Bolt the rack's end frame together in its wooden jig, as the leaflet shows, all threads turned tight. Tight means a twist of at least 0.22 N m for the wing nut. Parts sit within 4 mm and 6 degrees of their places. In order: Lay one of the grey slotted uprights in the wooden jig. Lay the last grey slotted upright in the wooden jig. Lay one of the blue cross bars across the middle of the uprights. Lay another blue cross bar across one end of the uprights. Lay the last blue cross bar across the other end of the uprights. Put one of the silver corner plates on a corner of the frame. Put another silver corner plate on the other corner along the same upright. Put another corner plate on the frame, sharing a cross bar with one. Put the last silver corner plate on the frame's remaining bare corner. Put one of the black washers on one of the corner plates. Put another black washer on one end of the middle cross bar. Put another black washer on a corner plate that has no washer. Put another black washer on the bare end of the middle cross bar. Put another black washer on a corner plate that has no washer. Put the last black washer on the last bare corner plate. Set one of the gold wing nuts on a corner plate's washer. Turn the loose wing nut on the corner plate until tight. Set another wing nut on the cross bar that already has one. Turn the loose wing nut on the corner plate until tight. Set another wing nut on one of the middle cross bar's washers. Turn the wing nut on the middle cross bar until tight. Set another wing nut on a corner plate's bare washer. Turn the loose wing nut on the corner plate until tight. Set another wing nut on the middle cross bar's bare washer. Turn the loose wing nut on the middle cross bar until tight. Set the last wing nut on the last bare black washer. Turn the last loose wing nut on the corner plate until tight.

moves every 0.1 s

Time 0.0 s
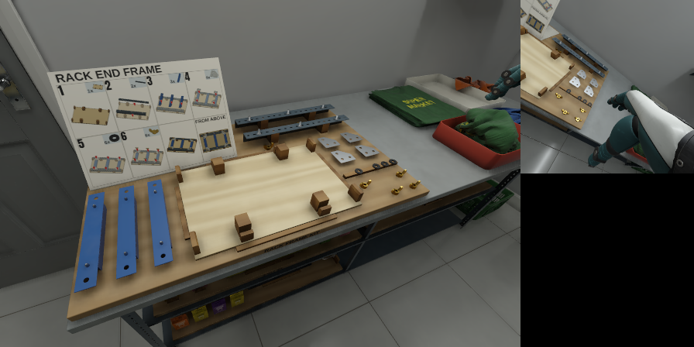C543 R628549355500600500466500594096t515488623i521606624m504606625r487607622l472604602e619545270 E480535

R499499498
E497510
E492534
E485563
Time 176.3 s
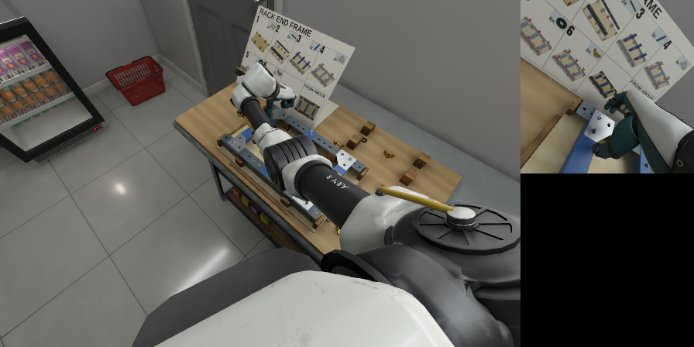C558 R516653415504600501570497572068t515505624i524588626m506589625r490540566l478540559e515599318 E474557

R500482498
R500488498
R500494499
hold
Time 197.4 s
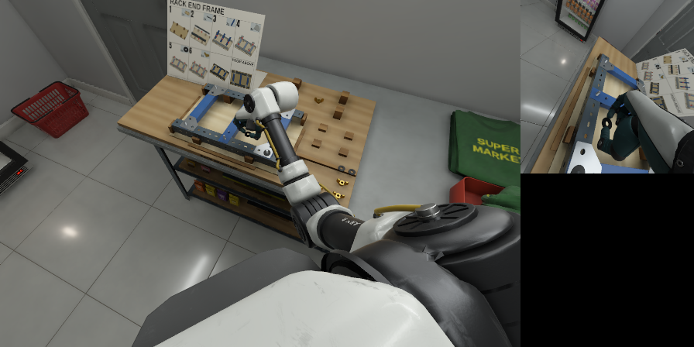C558 R486651384501600499418501557010t517530606i518564608m506545565r490542558l478541553e527620298 E474557

R443499508501483501500m500500498l500501499
R460505505500488501500t500506497i501492497r500501498
R478510503500493500500t500507497
R491509500l500500499
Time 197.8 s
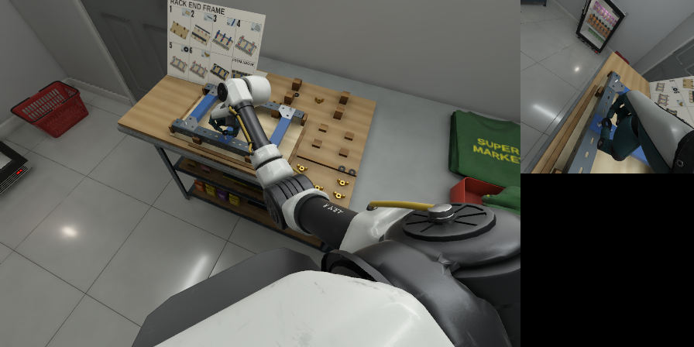C558 R470653387500600499409501541010t517529607i518563609m506545563r490543556l478542551e515613304 E474557

Rt500505498i501494497
Rt500503498i501496498l501500500
R500498499m500500501r500499501l501500501
Rm500500502r500499502l501499502
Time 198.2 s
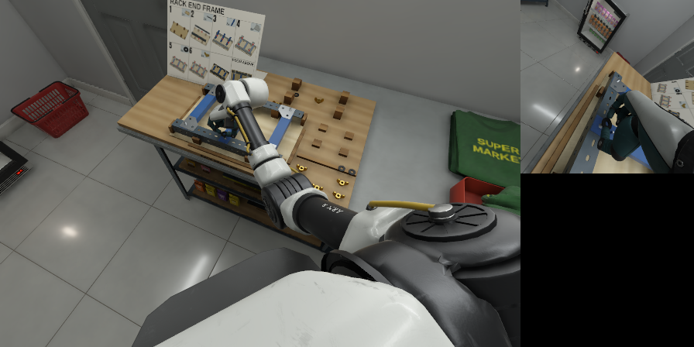C558 R469654387500600500409500541010t517530607i518563609m506545563r490543556l478542551e514613304 E474557

R499500499
R499501498
R498502497
R499501498
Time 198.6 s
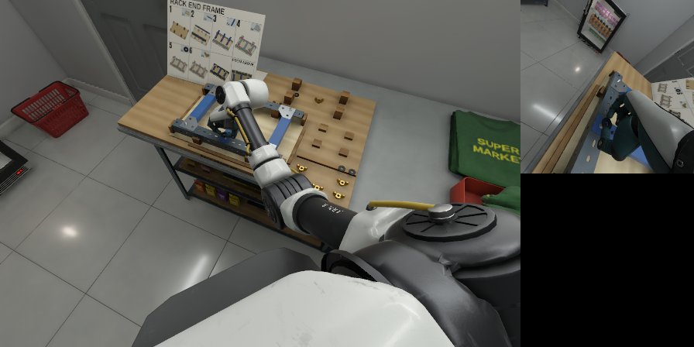C558 R469655386500600500409500541010t517530607i518564609m506545565r490542558l479541553e515613304 E474557

R499500499
R499500500
R499500500
R499501499
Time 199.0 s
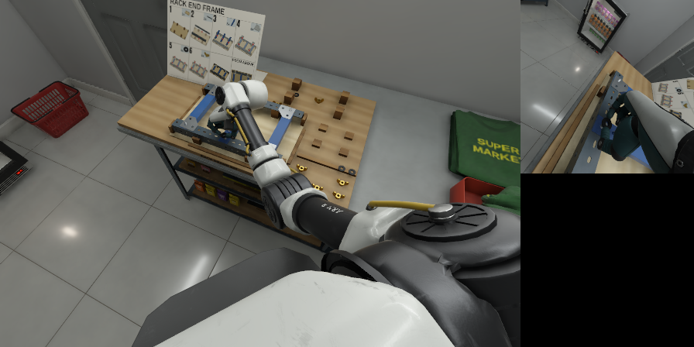C558 R469656387500600500409500541010t517529607i518563608m506545565r490542558l479541553e514613304 E474557

Rm500499501r500500501
hold
Rt500504498i500495497r499500500
Ri501494497m500501498r500500498l500501499
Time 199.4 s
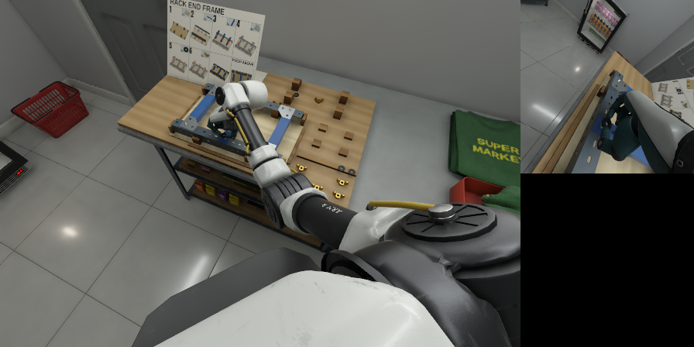C558 R468656387500600500409500541009t517530606i518564608m506544566r490542559l479541553e514613304 E474557

Rt500505498i501493497r500501498
Rt500506497i501492497m500501498r500501498l500501499
R499498499
R499496499t501507497m500500499l500500499
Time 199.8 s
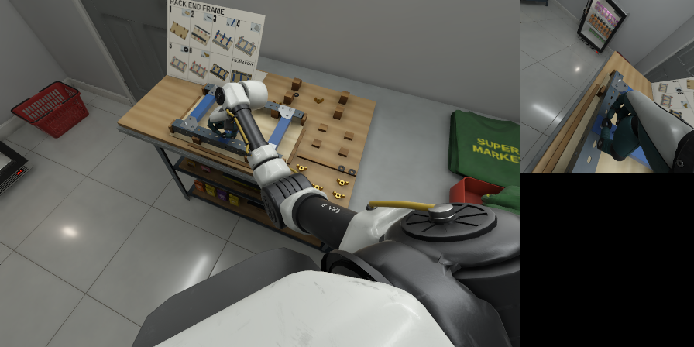C558 R468656387500600500409500541010t517529607i518563608m506545564r490543556l478542552e514613304 E474557

R499494499
R500493499t500505498i501494498
Rt500503498i501496498
Rm500500501r500500501l501500501
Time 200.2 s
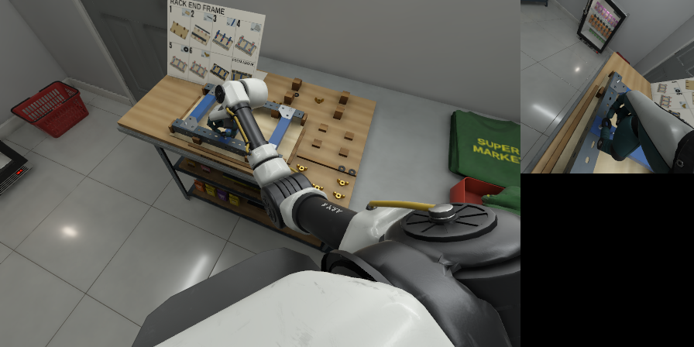C558 R469655387500600500409500541010t518529607i518563609m506545563r490543556l478542551e514613304 E474557

Rm500499502r500499502l501499502
hold
R499498499
R499499498
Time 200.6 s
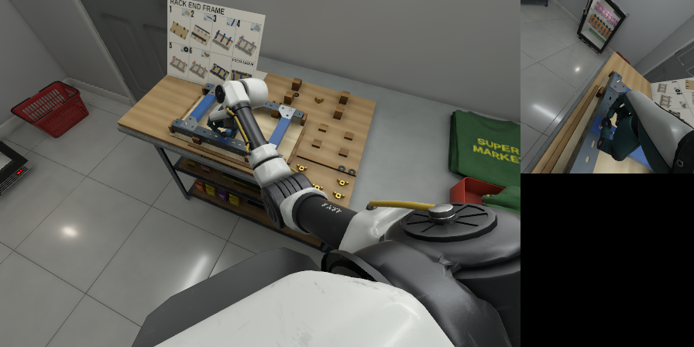C558 R469655387500600500409500541009t518530607i518564608m506544565r490542558l479541553e514613304 E474557

R500500497
R501501497
R500501499
hold
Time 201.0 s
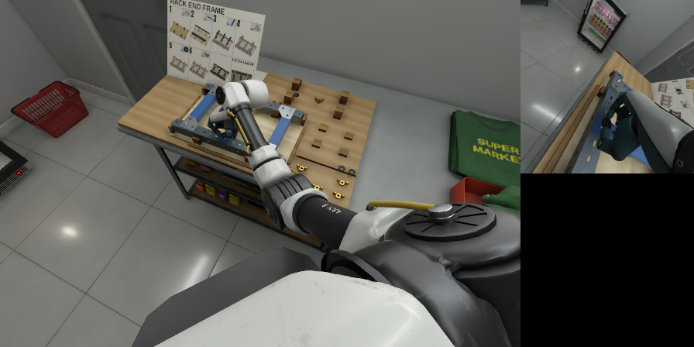C558 R469656387500600500409500541009t518530607i518564608m506544565r490542558l479541553e515613304 E474557

R499500500
R499500499
R500501499
hold
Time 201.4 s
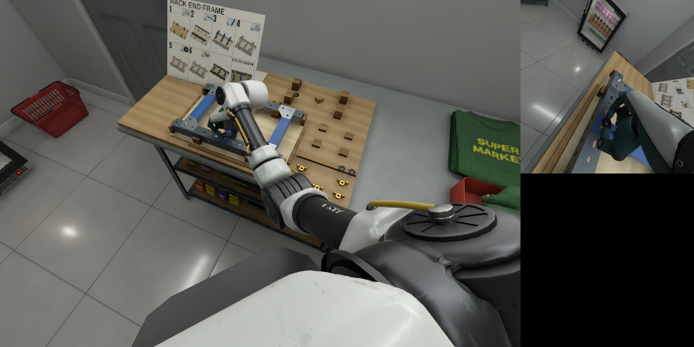C558 R469656387500600500409500541009t518530607i518564608m506544565r490542558l479541553e514613304 E474557

hold
hold
hold
hold
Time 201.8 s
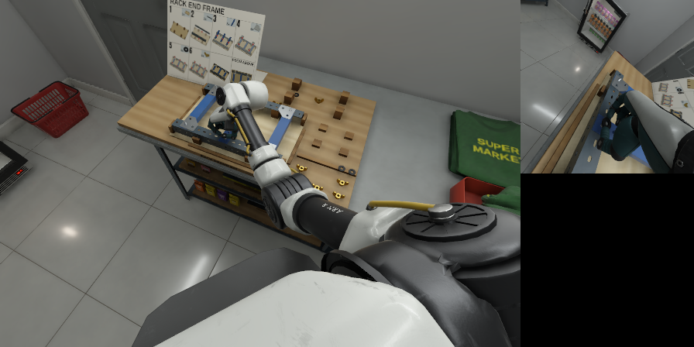C558 R469657387500600500409500541009t518530607i518564608m506544565r490542558l479541553e515613304 E474557

R499499498501500501500
R499501498
R499504498
R500505499
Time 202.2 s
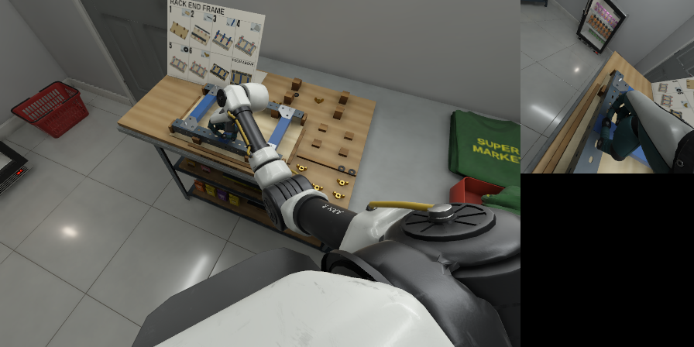C558 R469658387499600500409499541009t518530607i518564608m506544565r490542558l479541553e515614303 E474557

R500504499
R500501499
hold
hold
Rt499502499i500497499m500500501
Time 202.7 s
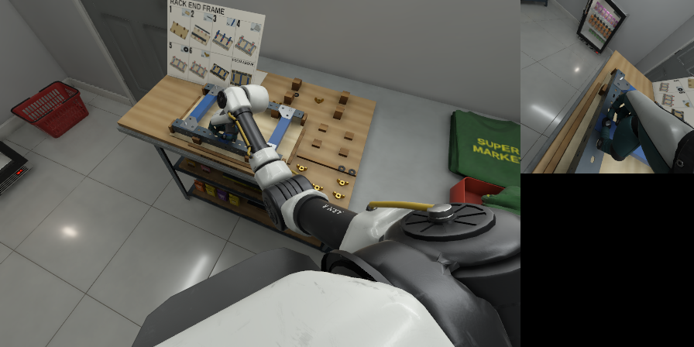C558 R469659387499600500409499541009t518530607i518564608m506544565r490542558l479541553e515614303 E474557

Rt500501500i500499500
Rt500499500i500501500m500500499
Rt500496501i500503500m500500499
Rt500495500i500505500
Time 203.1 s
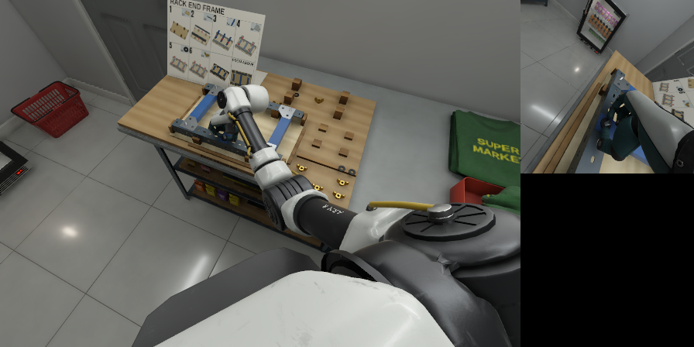C558 R469659387499600500409499541011t518528607i518565608m506544565r490542558l479541553e515614303 E474557

R499498499t500497500m500500504r500499503l500499502
Ri499502499m500500506r500498503l500499504
Rm500500506r500497504l500499503
Rt499500500m500500505r500498503
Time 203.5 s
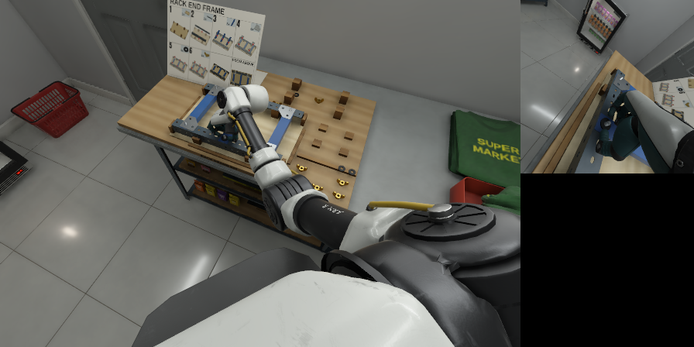C558 R469659387499600500409499541016t518525607i517568608m506544570r490540562l478539556e515614303 E474557

Rm500500504r500500502l500500502
Rr500500502
hold
Rr500501502l501500502
Rr500501501
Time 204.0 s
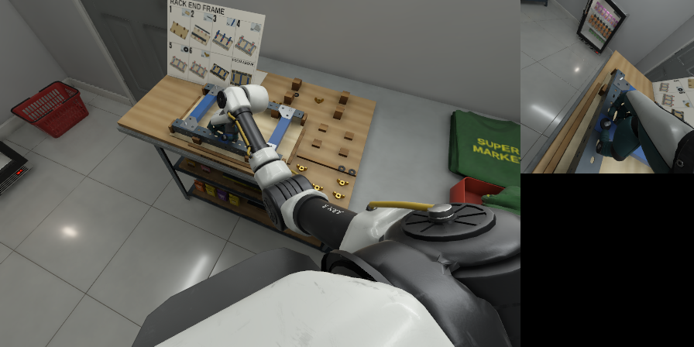C558 R469659387499600500409499541016t517525607i517569608m506544574r490540565l479539559e515614303 E474557

R500493499r500501501
R499484499
R503477498500503500500
R511478495500507500500
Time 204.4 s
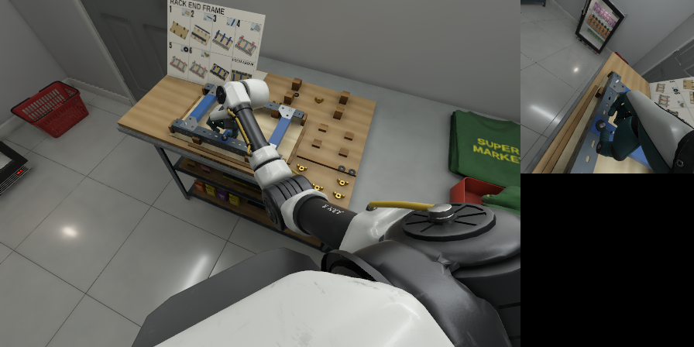C558 R469653386499600500410499543016t517525607i517569608m506544574r490540566l479539559e515614303 E474557

R525484492500513500500
R538492489500519500500
R548497487500525500500
R552499485500527500500
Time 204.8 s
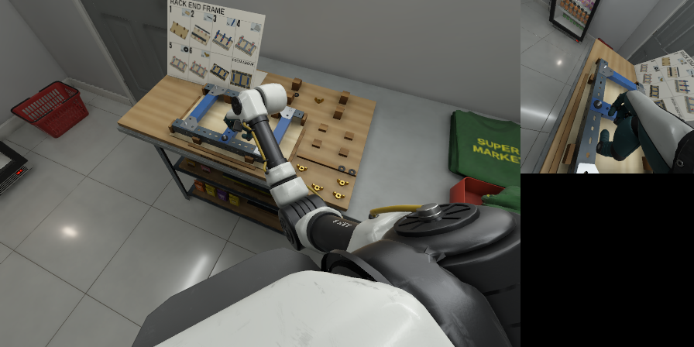C558 R482651383499600501422499562016t517525607i517569608m506544574r490540566l479539559e524621295 E474557

R552499486500527499500
R552499485499528499500
R551499486499527500500
R552499486500528500500
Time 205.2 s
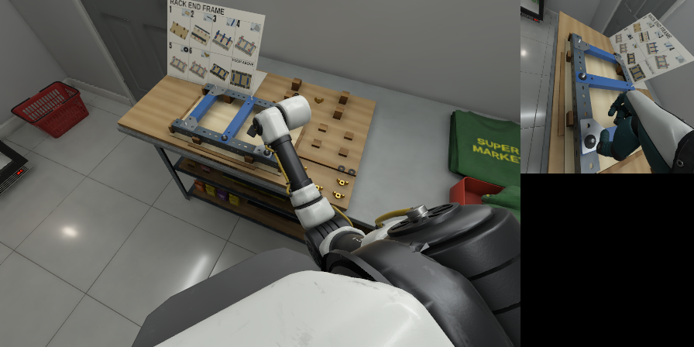C558 R505651377499600500454499589016t517525607i517569608m506544574r490540566l479539559e538627285 E474557

R552498486500528499500
R551498486500527499500
R551499486500527499500
R552499486499528500500
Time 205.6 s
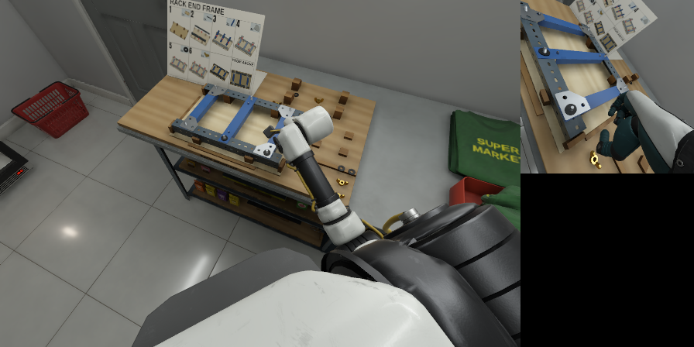C558 R526651372500600501490499599016t517525607i517569608m506544574r490540566l479539559e553628277 E474557

R552499486499528500500
R552499486500528500500
R551499486500528499500
R551499486500528499500
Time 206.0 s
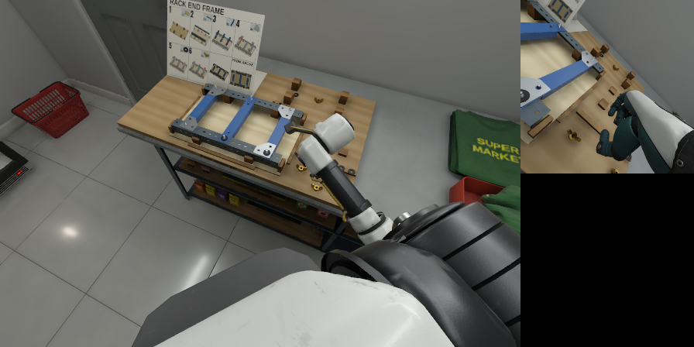C558 R544651368500600501523499597016t517525607i517569608m506544574r490540566l479539559e571624272 E474557

R550505487499527500500
R550517487499527500500
R544525488500523500500
R533527491500518499500
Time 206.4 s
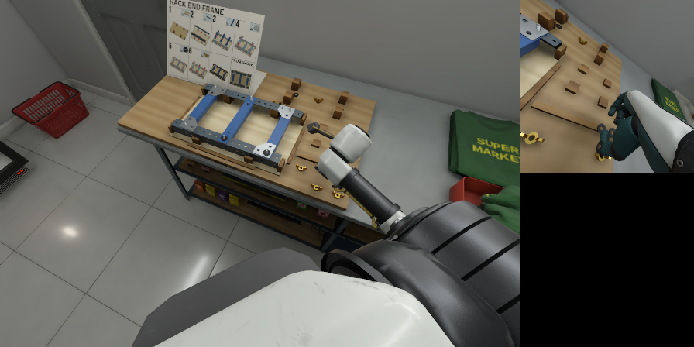C558 R565658362500600500558500582016t517525607i517569608m506544574r490540566l479539559e586616269 E474557

R518520495500511499500
R507510498
hold
hold
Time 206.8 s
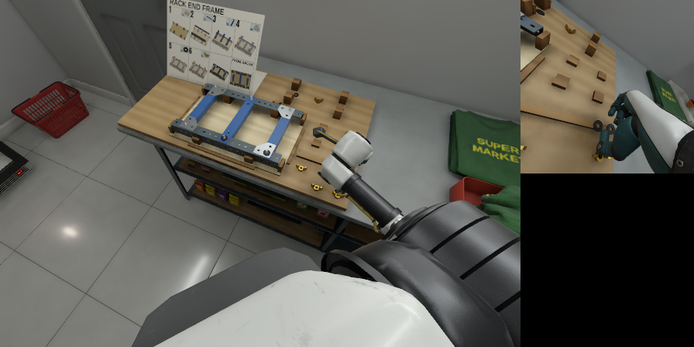C558 R569662361500600500563500577016t517525607i517569608m506544574r490540566l479539559e586616268 E474557

hold
hold
hold
R498499500
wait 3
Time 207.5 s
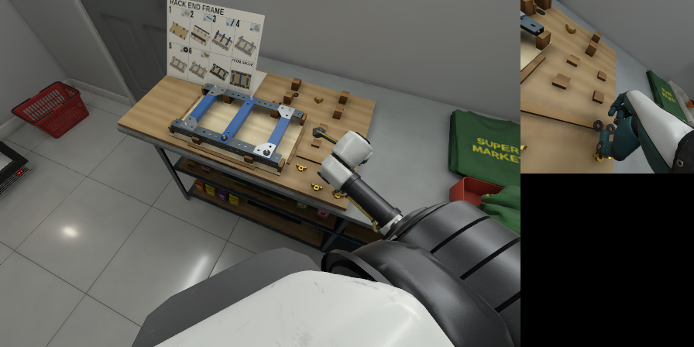C558 R568662361500600500563500577016t517525607i517569608m506544574r490540566l479539559e586616268 E474557

R499509501
R499519502
R498521502
R498515501
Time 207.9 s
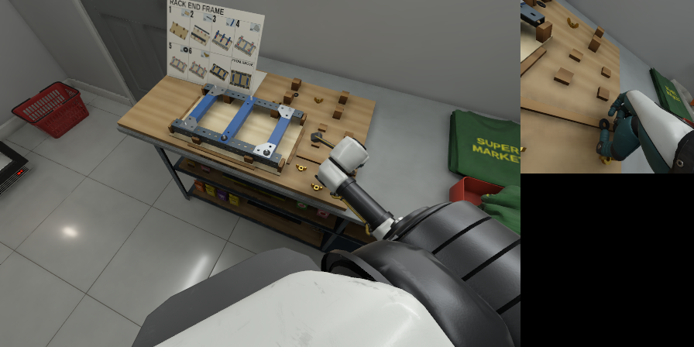C558 R568669362500600500563500577016t517525607i517569608m506544574r490540566l479539559e582619267 E474557

R499508500
hold
hold
hold
Rt501505499i501495500
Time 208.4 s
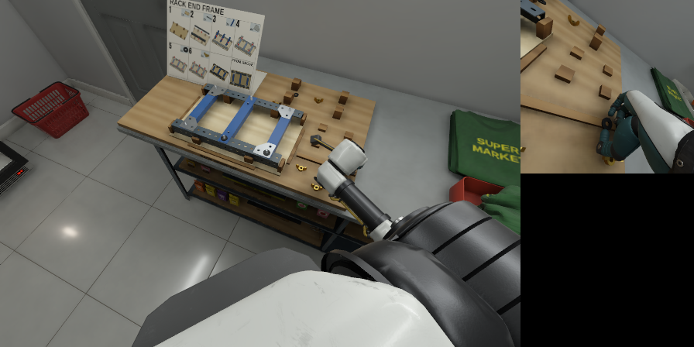C558 R568671362500600500563500577016t517525607i517568608m506544574r490540566l479539559e581620266 E474557

hold
Ri500495500
Rt500502500i500495500
Ri500498500
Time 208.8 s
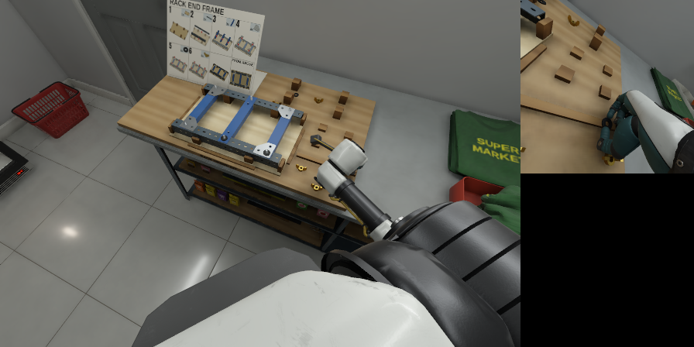C558 R568670362500600500563500577009t518529606i518563608m506544574r490540566l479539559e581620266 E474557

Rt499499499i500499499
Rt500501498i500497498m500500497r500500497l500500497
hold
Rt501503500i501496499m500500497r500500497
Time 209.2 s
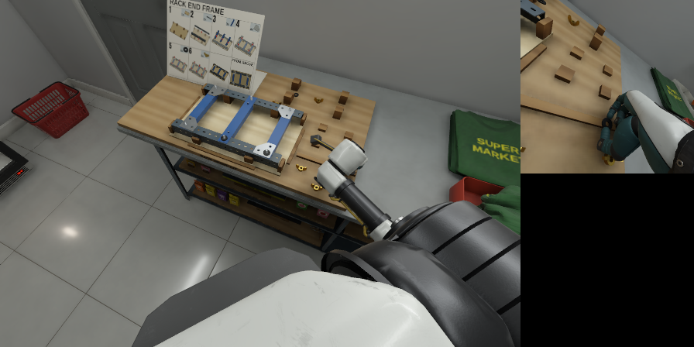C558 R568671362500600500563500577009t517529606i518562607m506544571r490540563l479539557e581620266 E474557

R499499500m500500497r500500497l501501498
Rt500503499m500500497r500500497l501501498
Rm500500497r500500497l500501498
Rm500500497l500500498
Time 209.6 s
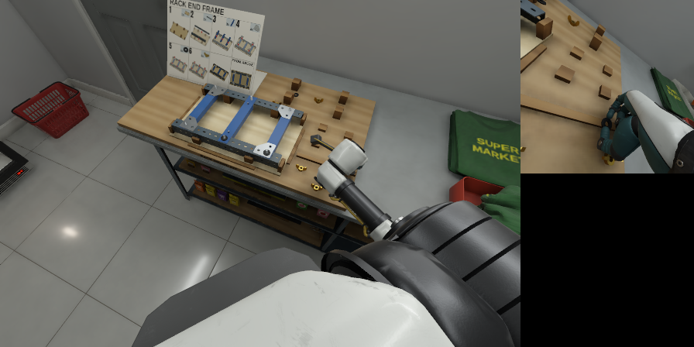C558 R568670362500600500563500577008t518530607i518562608m506544568r490540560l479541554e581620267 E474557

R499499500
R499495500m500501497r500501498l500501498
R499491500
R499488500
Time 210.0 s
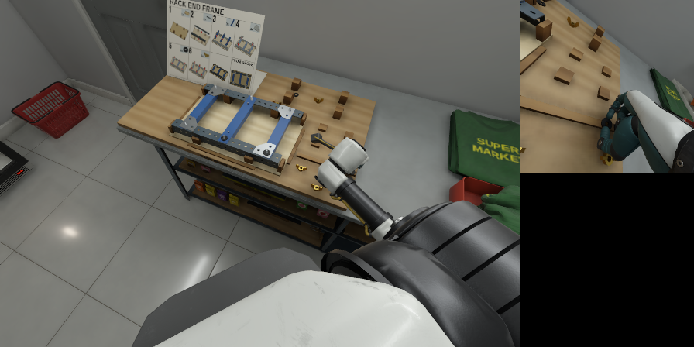C558 R568669362500600500563500577009t518530607i518563608m506545564r490541558l478541552e582619267 E474557

R498486500r499502499
R496480503500499500500
R492472510500496500500
R482464525500490500500
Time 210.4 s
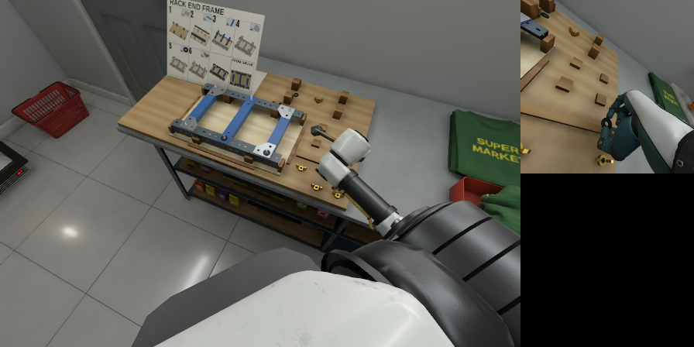C558 R567660364500600500561500579009t518530607i518563608m506545564r490542557l478542552e584617269 E474557

R471460541500485500500
R462470552500480500500
R459484557500478500500
R458495558500478500500
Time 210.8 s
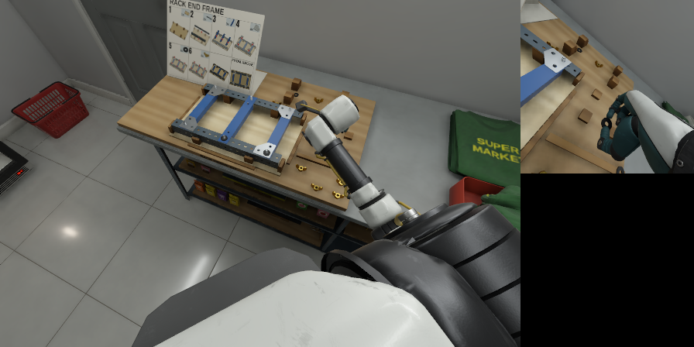C558 R553651384500600500538500593009t518530607i518563608m506545564r490542557l478542552e571620284 E474557

R459498558500478500500
R459499557501478500500
R460499556501478500500
R460499555501478500500
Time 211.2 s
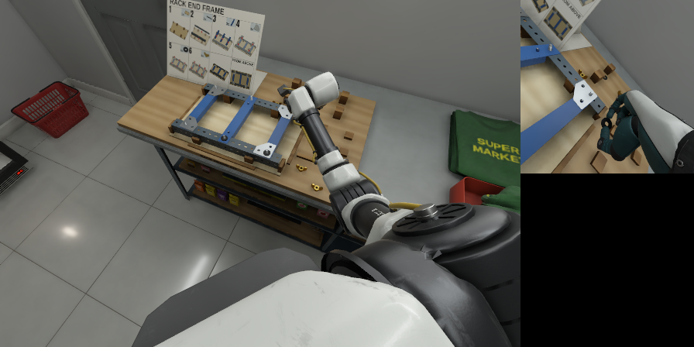C558 R537651407500600499509501600009t518530607i518563608m506545564r490542557l478542552e551617302 E474557

R463500551501480500500
R473506537501485500500
R484511520501491500500
R493510507
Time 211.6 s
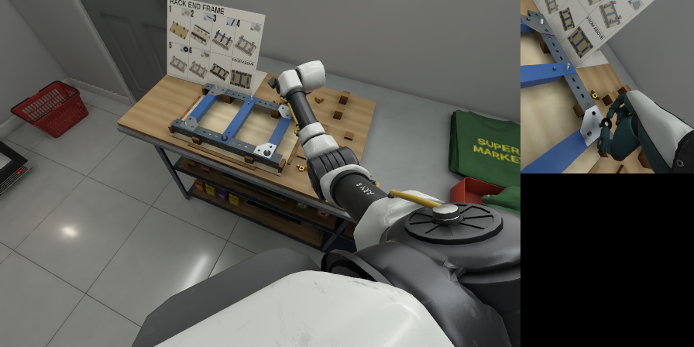C558 R528654420500600499490501600009t518530607i518563608m506545564r490542557l478542552e538606316 E474557

hold
hold
R500499498501500500500
hold
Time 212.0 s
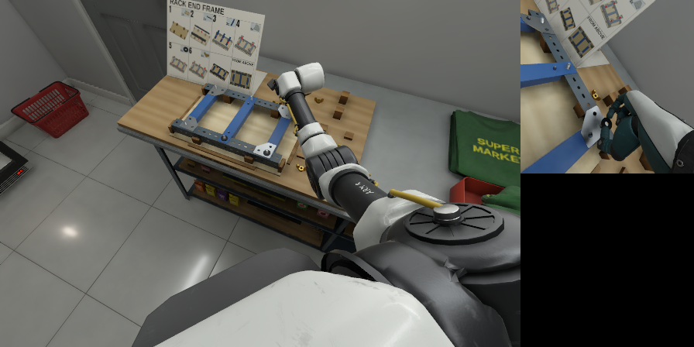C558 R528654420500600500490500600009t518530607i518563608m506545564r490542557l478542552e537606316 E474557

hold
R499500498
R499502498
R499502498
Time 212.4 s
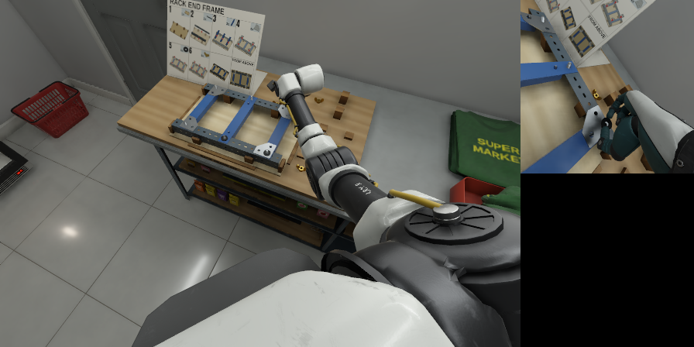C558 R528656420500600500490500600009t518530607i518563608m506545564r490542557l478542552e537606316 E474557

R500501499
R500500500
R500500500
R500500499
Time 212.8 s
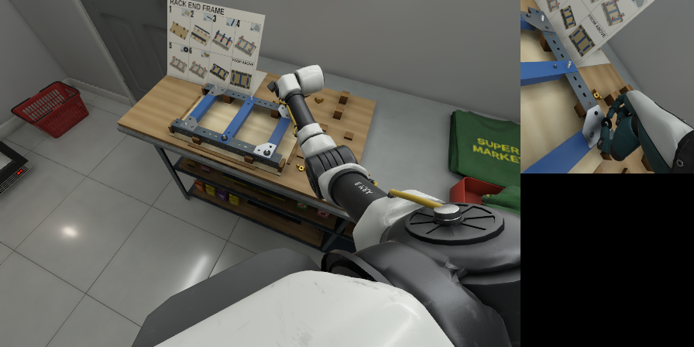C558 R528656421500600500490500600009t518530607i518563608m506545564r490542557l478542552e537606317 E474557

R500501499
hold
hold
hold
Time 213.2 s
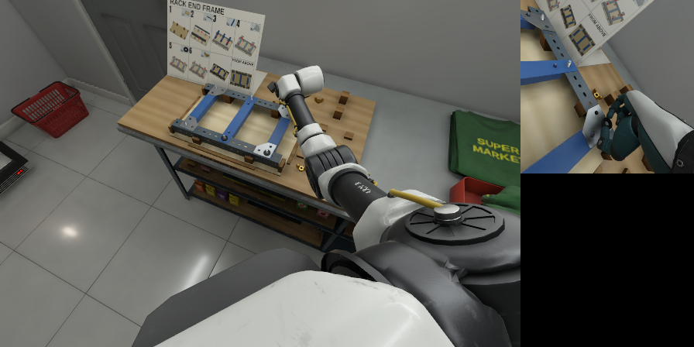C558 R528657421500600500490500600008t518530606i518562608m506545564r490542557l478542552e537606317 E474557

hold
R499497499
R499495500
R499494500
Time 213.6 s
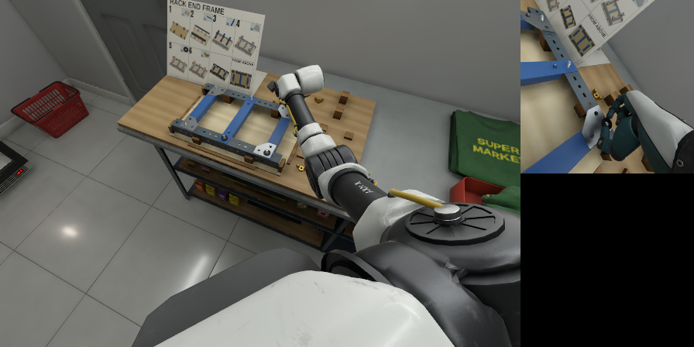C558 R528656421500600500490500600008t518530606i518562608m506545564r490542557l478542552e536606317 E474557

R500493499
hold
hold
hold
hold
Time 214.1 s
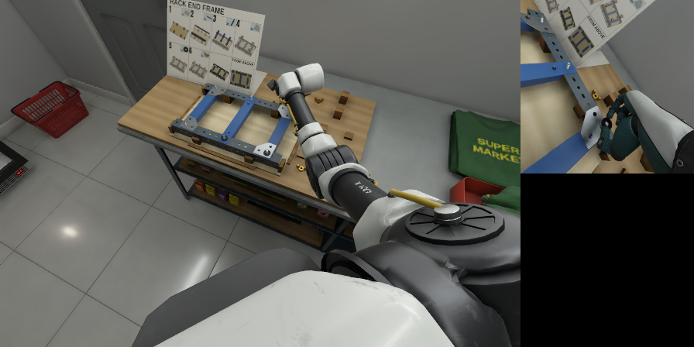C558 R528655421500600500490500600008t518530606i518563608m506545564r490542557l478542552e537606317 E474557

hold
hold
R500497498
R500497497
hold
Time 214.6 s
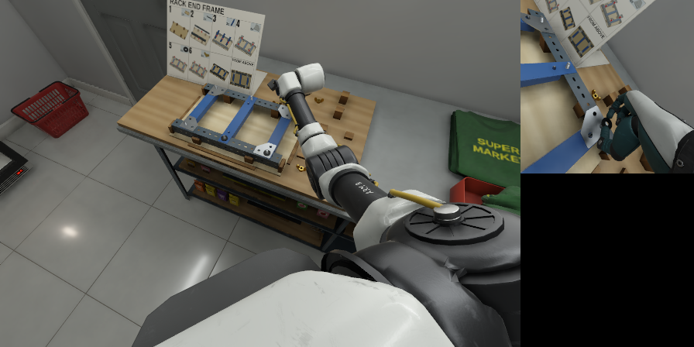C558 R528655421500600500490500600008t518530606i518563608m506545564r490542557l478542552e537606316 E474557

hold
Rt498501499
hold
hold
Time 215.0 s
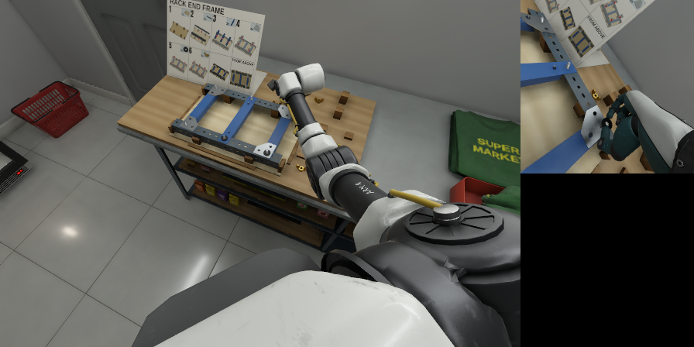C558 R528655421500600500490500600009t517530606i518563608m506545564r490542557l478542552e537606316 E474557

R499499497
R499500497
R499501497
R500500499
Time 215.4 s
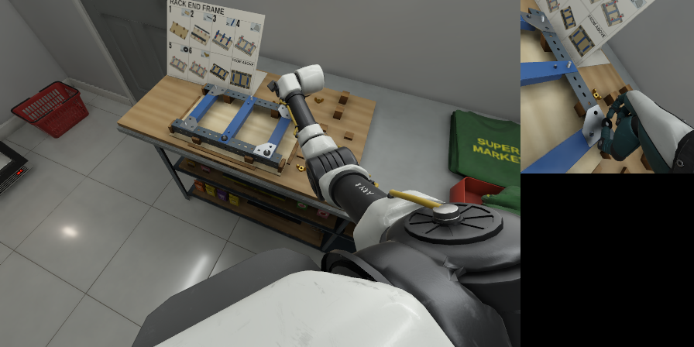C558 R528656420500600500490500600009t517530606i518563608m506545564r490542557l478542552e537606316 E474557

R500500499
hold
R500500499
hold
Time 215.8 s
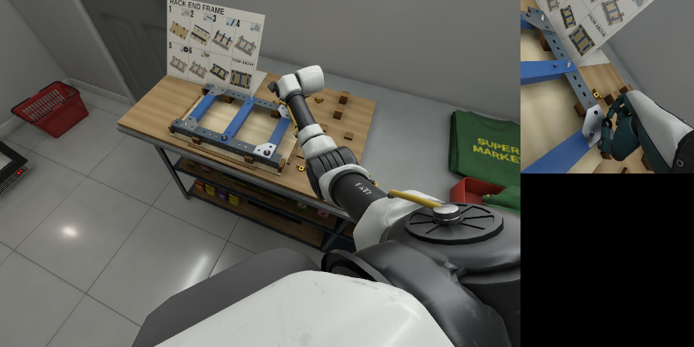C558 R528656420500600500490500600008t517530606i518562608m506545564r490542557l478542552e537606316 E474557

hold
R499499498
hold
hold
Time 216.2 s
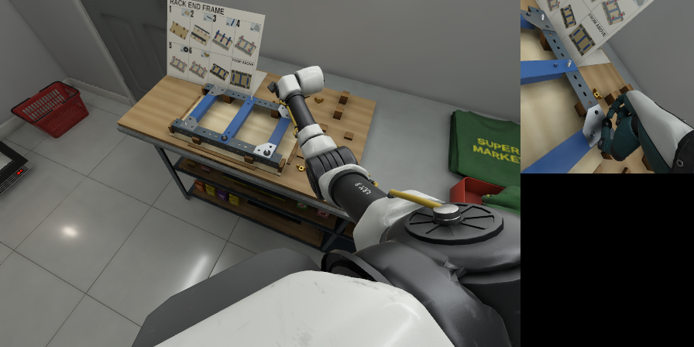C558 R528657420500600500490500600008t517530606i518562608m506545564r490542557l478542552e537606316 E474557

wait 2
R499499498
R499502498
R499503498
R500503499
